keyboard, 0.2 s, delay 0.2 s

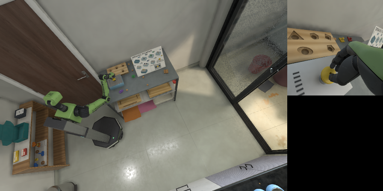R -641 1441 959, 2 100 3, 50 -3 87, 13, tips 15 32 124, 24 61 126, 6 61 125, -10 40 66. Base. Camera 2447, -14 90 42, 99 16 0

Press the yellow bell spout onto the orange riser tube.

> f8
